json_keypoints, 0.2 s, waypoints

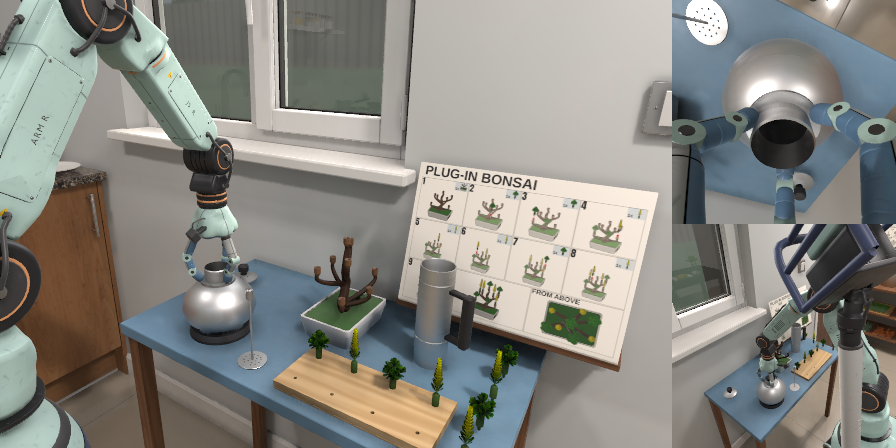R 392 116 138, 0 0 -100, 0 100 0, 54, tips 0 -34 146, 33 16 147, -30 19 147. Base. Camera -128 -653 560, 72 61 -33, 65 -76 2
{"arm": {"points": [392.6, 115.9, 257.6, 392.4, 78.3, 137.7, 392.4, 152.8, 137.5], "thumb": [0.0, -34.1, 145.6], "index": [32.6, 16.0, 146.8], "middle": [-30.0, 18.7, 146.7]}, "base": [0.0, 0.0, 0.000]}

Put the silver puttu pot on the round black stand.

{"arm": {"points": [393.9, 113.3, 281.8, 394.1, 51.2, 162.0, 393.5, 174.4, 161.5], "thumb": [0.0, -61.7, 146.2], "index": [53.5, 31.1, 146.6], "middle": [-53.6, 30.5, 146.5]}}
